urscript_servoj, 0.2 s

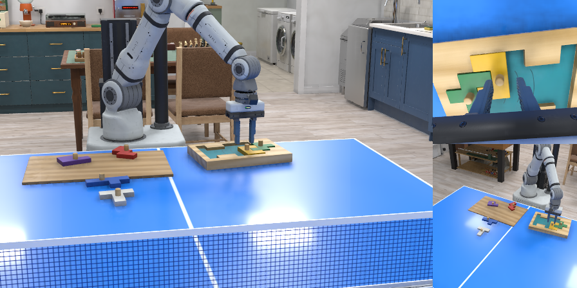R joints -44 27 101 0 52 35, 442 367 86, -1 -1 -100, 15 -99 1, 36. Torso joints 405. Camera 2318 -30 581, -95 16 -26, 16 99 0
servoj([-0.7653, 0.4777, 1.7630, 0.0005, 0.9091, 0.6094])
rq_move(171)
set_torso([0.405])

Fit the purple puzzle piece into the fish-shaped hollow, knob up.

servoj([-0.6977, 0.3802, 1.8544, 0.0009, 0.9160, 0.6638])
rq_move(157)
